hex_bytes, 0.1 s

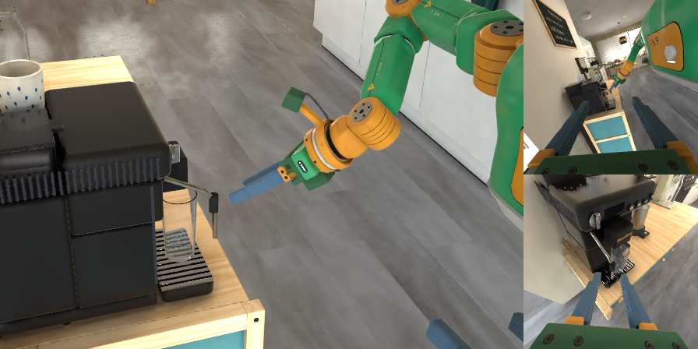R -3 568 914, -72 64 28, 41 6 91, 36. L 202 422 465, -39 7 92, 90 21 37, 80. Camera 773, 2 51 86, 100 -4 0

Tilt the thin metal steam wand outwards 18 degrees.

7EC80886E7E78187F08C07FD7FC7FB800800800000
